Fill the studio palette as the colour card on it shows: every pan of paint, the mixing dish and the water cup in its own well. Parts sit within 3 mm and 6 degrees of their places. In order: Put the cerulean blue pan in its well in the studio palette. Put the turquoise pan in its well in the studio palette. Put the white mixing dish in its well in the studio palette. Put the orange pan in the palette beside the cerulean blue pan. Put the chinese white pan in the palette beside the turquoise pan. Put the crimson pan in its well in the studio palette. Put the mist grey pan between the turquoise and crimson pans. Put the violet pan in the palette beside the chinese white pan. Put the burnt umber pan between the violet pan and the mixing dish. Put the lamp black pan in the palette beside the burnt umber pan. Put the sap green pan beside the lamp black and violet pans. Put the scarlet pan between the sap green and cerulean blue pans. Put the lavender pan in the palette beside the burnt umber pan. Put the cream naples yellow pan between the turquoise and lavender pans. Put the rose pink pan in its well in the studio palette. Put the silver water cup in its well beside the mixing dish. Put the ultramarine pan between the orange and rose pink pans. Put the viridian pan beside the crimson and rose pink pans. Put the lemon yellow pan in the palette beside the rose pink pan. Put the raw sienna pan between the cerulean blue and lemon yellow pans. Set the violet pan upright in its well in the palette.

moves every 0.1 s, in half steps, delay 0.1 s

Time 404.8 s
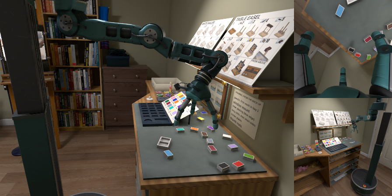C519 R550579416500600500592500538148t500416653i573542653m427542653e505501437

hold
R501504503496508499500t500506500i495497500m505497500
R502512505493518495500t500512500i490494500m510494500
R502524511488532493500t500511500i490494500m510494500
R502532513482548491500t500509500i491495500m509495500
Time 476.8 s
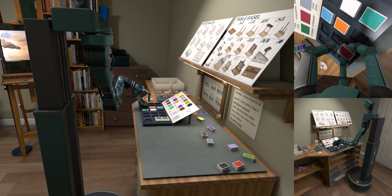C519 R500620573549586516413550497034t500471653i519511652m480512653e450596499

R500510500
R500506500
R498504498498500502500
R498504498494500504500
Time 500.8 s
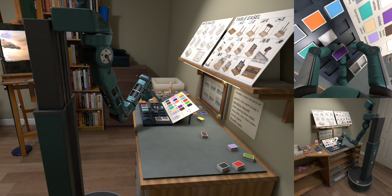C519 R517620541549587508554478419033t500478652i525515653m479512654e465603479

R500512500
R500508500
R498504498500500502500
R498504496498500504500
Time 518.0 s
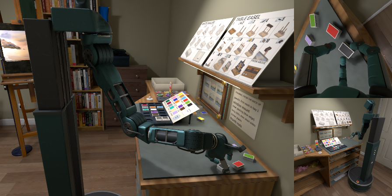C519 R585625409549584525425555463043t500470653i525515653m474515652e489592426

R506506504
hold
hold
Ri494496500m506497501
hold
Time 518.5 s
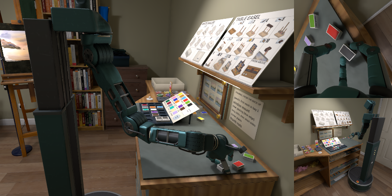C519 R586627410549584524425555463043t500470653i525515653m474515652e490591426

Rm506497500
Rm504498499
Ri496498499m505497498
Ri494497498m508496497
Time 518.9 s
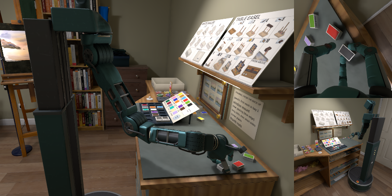C519 R586627410549584524425555463036t500470652i521512653m479512653e490591426

Ri492495497m509495496
Ri491495496m510495496
Ri490494495
hold
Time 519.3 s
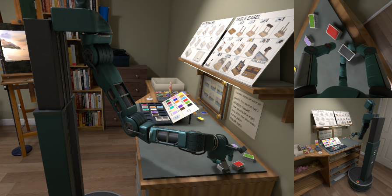C519 R586627410549584524425555463034t500470652i520512653m480511653e490591426

hold
R500482500
R500464500498498500500
R500464502485492493500
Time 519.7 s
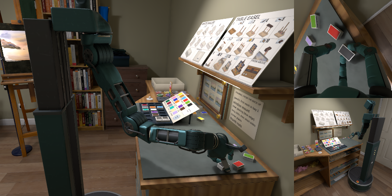C519 R586624410549584524425555463034t500470652i520511653m480512653e490591426

R497470508471484484500
R493474513460476477500
R493474517450470472500
R490474523446466474500
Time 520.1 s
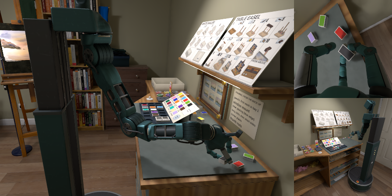C519 R585617411558581511439552440034t500470652i520511653m480512653e488594428

R488474527446466476500
R487474531446466478500
R487476535445464480500
R485476537445464480500
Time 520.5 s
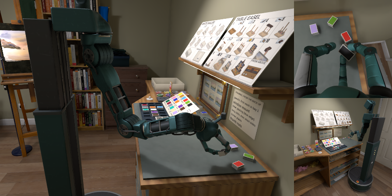C519 R583611417571570496466529410034t500470652i520511653m480512653e483598434

R483478541445464482500
R480480545443462483500
R480480547443462485500
R480482551445462486500
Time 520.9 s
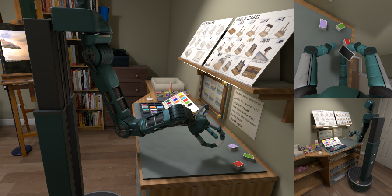C519 R580606426582557490495490401034t500470652i520511653m480512653e479601439

R480482553445462488500
R480484555445462488500
R477486556445462488500
R475486558443462487500
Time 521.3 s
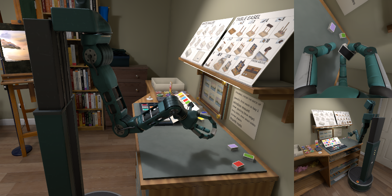C519 R575602438589544493519450416034t500470652i520511653m480512653e475603444

R475488560443464489500
R475488562445464490500
R475490564445462490500
R475492564445460490500
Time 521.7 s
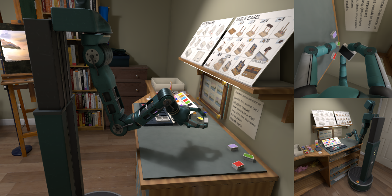C519 R570599451594535502532418452034t500470652i520511653m480512653e471605450

R473492566445462490500
R473494566445462490500
R473496562447464490500
R483498539466478493500
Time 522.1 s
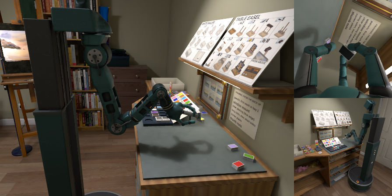C519 R564598466594532516532405499034t500470652i520511653m480512653e466606455

hold
R502500500500498500500
hold
hold
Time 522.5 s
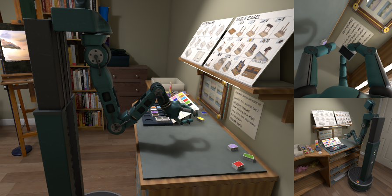C519 R563598469593531519530405511034t500470652i520511653m480512653e465607456

R488498529476484496500
R473498556453468490500
R468498568445462488500
R471500566445460488500
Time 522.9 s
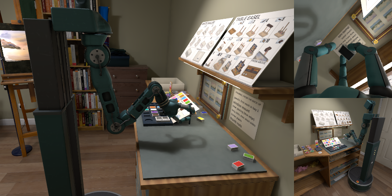C519 R559598477591532526522409536034t500470652i520511653m480512653e463607458

R471502566445460488500
R471502564445462488500
R471504564445462488500
R471506562445460488500
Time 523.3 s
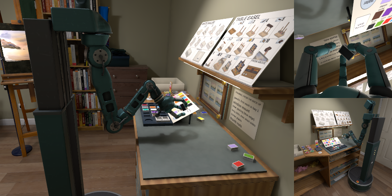C519 R552598492585538537498432573034t500470652i520511653m480512653e459608460

R473506560445460488500
R473508558445460488500
R473510558445460488500
R473512556445462488500
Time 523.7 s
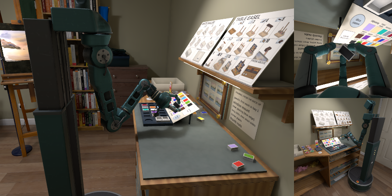C519 R546600505576548544468469589034t500470652i520511653m480512653e457608463

R476512552445462488500
R476514550445462488500
R476516548443462489500
R478516546443462489500
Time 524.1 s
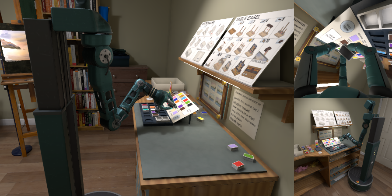C519 R540603517569560542442510581034t500470652i520511653m480512653e456608465

R481518543443464489500
R481520539443464491500
R483522535442466493500
R485524533440466493500
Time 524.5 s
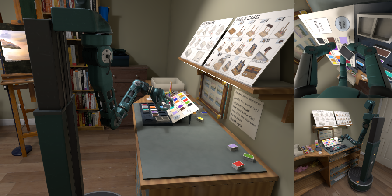C519 R536608525563572530426544550034t500470652i520511653m480512653e455607468

R488526529440466495500
R490526523440470497500
R493524515446474498500
R493520511454478498500
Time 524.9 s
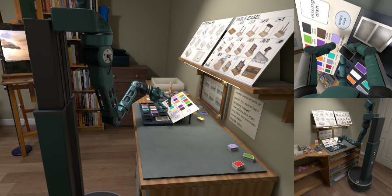C519 R533613531561579510421560507034t500470652i520511653m480512653e456606473

R495514508466484499500
R498508504478490500500
hold
R500500500
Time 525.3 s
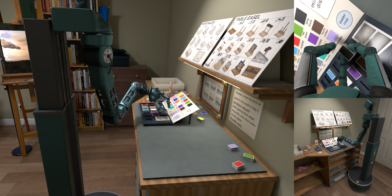C519 R533616532561579498421560485034t500470652i520511653m480512653e457606475

R500500500500500500500
hold
R500500500502500500500
R500502498510500503500
R502506496518500503500
R502506496522500502500
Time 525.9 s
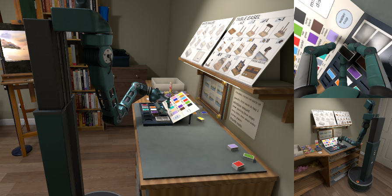C519 R533617532560580502421559488034t500470652i520511653m480512653e456606475

R500508496522500502500
R500512498
R500518498
R500518500500500500500
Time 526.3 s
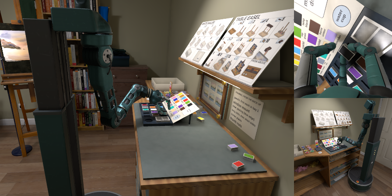C519 R533619531559580511420560495034t500470652i520511653m480512653e455607470

R500516500
R500512500
R500508500
R498504500498500502500
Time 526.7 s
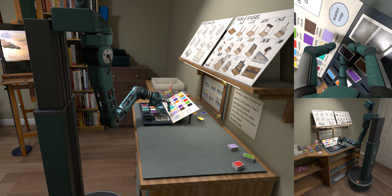C519 R533622531559580511420560495034t500470652i520511652m480512653e454607469

R498506500496500506500i494496497m502499499
R502506500491500509500m503498499
R504504502487500509500
R502502502492500505500i495497498
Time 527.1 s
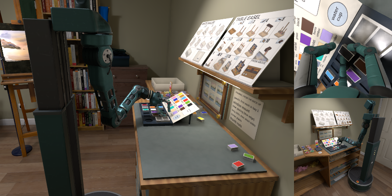C519 R533623531555583507417556492034t500470652i518511652m478513653e456607471

Ri496498498
Ri495498498
hold
R500500500i506503500m497502499
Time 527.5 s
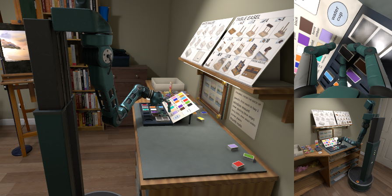C519 R533623531554584505417554491035t500470652i519511652m478513653e457606473

Ri505503499m495503499
hold
Ri505503499m497502499
Ri507504501m501500500
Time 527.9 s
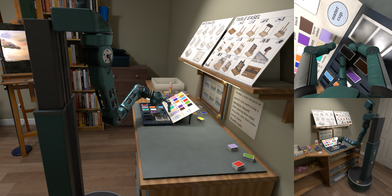C519 R533623531554584505417554491040t500470652i522512650m474515652e457606473

Ri508505502m502499500
Ri507504503
Ri504503502m502499500
Ri502501502
Ri500500502
Ri499500502
hold
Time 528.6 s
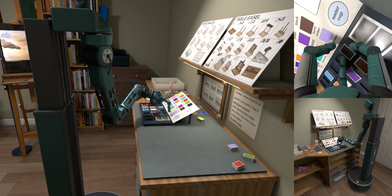C519 R533623532554584505417554490039t500470652i523513652m476514652e457606473

hold
R502484500502500500500i504502500m498501500
R504464496506502500500i505503500
R516446481522506500500i503502500
R529440460536512497500
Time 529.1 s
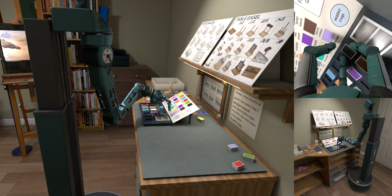C519 R533619531554584506416554492041t500470652i525514652m475514652e457606474

R545444435533520495500
R561452419523524492500
R567466409511526491500
R570476405501526490500
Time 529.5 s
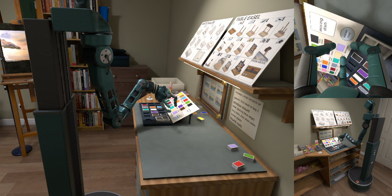C519 R543607519558579518419556515043t500470652i526515652m475515652e459607469

R572484405495526490500
R572490403491524489500
R572496403489524491500
R572498405487524491500
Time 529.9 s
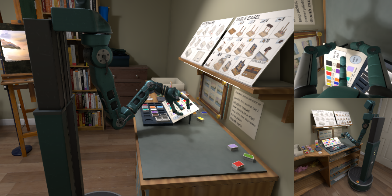C519 R559603498566575505427562529043t500470652i526515652m475515652e463606467

R572502405485522493500
R572504405484520495500
R572508405484520497500
R572510405484518497500
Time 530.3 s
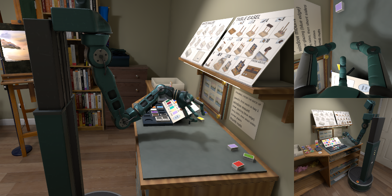C519 R575603476569571486435569533043t500470652i526515652m475515652e470605466

R574514406484516499500
R576516408486514503500
R575520410490514505500
R575526412493512507500
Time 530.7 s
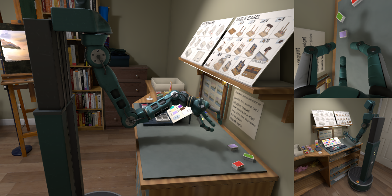C519 R591606455566569470439572533043t500470652i526515652m475515652e481601463

R575532420499510510500
R570534429503508512500
R554530450507506511500
R536522473509502507500
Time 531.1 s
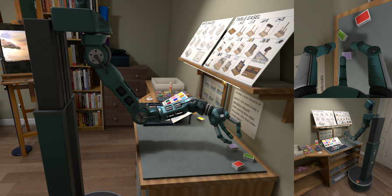C519 R606613437557573463437568537043t500470652i526515652m475515652e497592459

R517512489
R504502498502500500500
hold
hold
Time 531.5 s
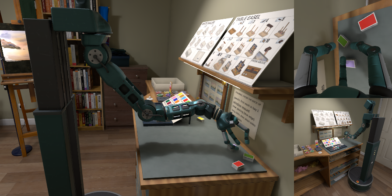C519 R611616433555577466435564540043t500470652i526515652m475515652e502588457

hold
hold
R508510495
R519518489
R523520488
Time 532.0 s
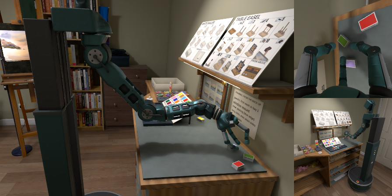C519 R611617432555576466435564540043t500470652i526515652m475515652e503588457

R523520488
R523520488
R521520488
R521522486500502500500
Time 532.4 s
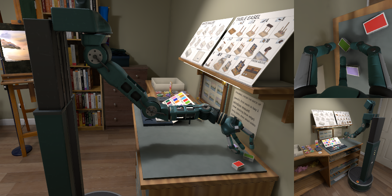C519 R617621430555576466435564540043t500470652i526515652m475515652e508583456

R523522486
R519518487
R515512491
R506506496
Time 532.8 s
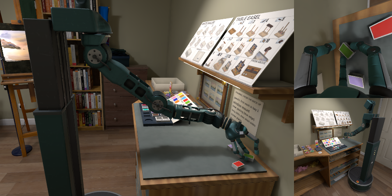C519 R621626427554576465435564541043t500470652i526515652m475515652e515575454

hold
hold
hold
Ri494497500m505497500
hold
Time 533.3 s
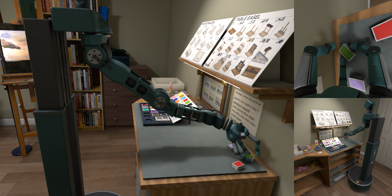C519 R622626426554576465435564541043t500470652i526515652m475515652e517572454

Ri494497500m506497500
Ri496498500
Ri496497500m504497500
Ri494496499m506496499
Ri492495498m507496499
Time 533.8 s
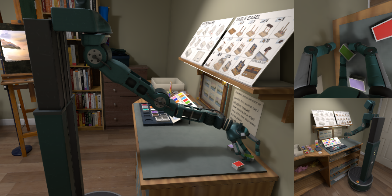C519 R622626426554576465435564541035t500470652i521512653m479512653e517572454

Ri491495497m508495498
Ri491495496m509495497
Rm509495496
hold
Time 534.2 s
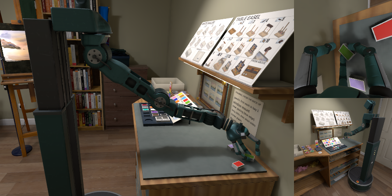C519 R622626426554576465435564541034t500470652i520511654m480512654e517572454

hold
R500492500
R500486500
R500482500
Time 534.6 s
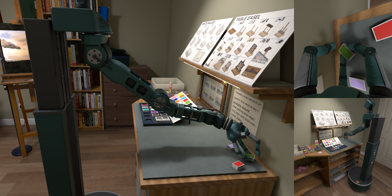C519 R622625426554576465435564541034t500470652i520512654m480511654e516573454

R500478500
R498474502494498496500
R493470507489496491500
R482462523481492482500
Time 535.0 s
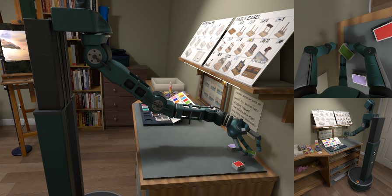C519 R622620426556574464436567539034t500470652i520512654m480511654e514576454

R469452540476490474500
R451450558478488470500
R438452575484486471500
R431460587494484473500
